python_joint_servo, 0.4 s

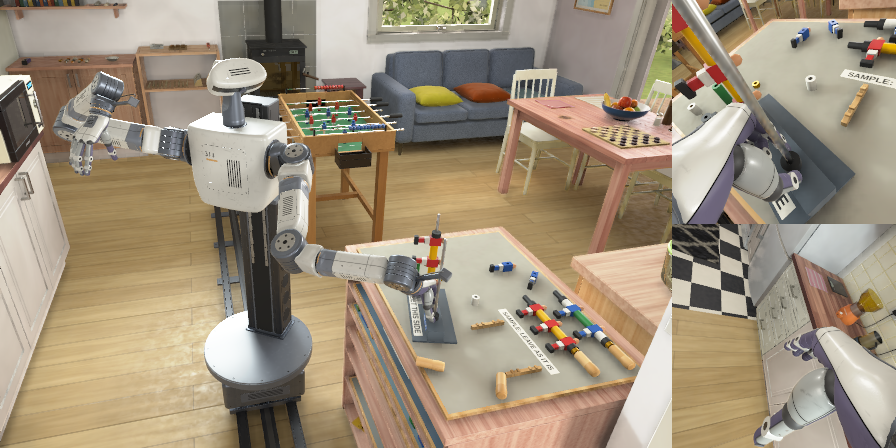R joints 116 73 -63 133 -81 104 -119, 360 -270 355, 0 0 -100, 100 0 0, 96, tips 15 -12 123, 21 106 124, 4 106 125, -13 107 122, -28 104 102. L joints 66 16 76 71 -101 -87 101, 328 727 68, 0 34 -94, 100 -3 -1, 14, tips 15 -24 125, 16 -61 126, 6 -44 68, -10 -41 60, -22 -40 54. Torso joints 642. Base. Camera 1413 811 932, -82 -28 -49, -33 94 2
right.servo_j([2.029, 1.272, -1.095, 2.324, -1.406, 1.823, -2.082])
right.gripper.move(0.096)
right.move_thumb(0.015, -0.012, 0.123)
right.move_index(0.021, 0.106, 0.124)
right.move_middle(0.004, 0.106, 0.125)
right.move_ring(-0.013, 0.107, 0.122)
right.move_little(-0.028, 0.104, 0.102)
left.servo_j([1.150, 0.272, 1.324, 1.244, -1.757, -1.525, 1.763])
left.gripper.move(0.014)
left.move_thumb(0.015, -0.024, 0.125)
left.move_index(0.016, -0.061, 0.126)
left.move_middle(0.006, -0.044, 0.068)
left.move_ring(-0.010, -0.041, 0.060)
left.move_little(-0.022, -0.040, 0.054)
torso.move(0.642)
base.move(0.000, 0.000, 0.000)

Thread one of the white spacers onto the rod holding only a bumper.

left.servo_j([1.151, 0.272, 1.324, 1.245, -1.757, -1.526, 1.762])
left.gripper.move(0.025)
left.move_thumb(0.015, -0.019, 0.125)
left.move_index(0.015, -0.074, 0.126)
left.move_middle(0.006, -0.043, 0.072)
left.move_ring(-0.010, -0.041, 0.062)
left.move_little(-0.021, -0.039, 0.057)
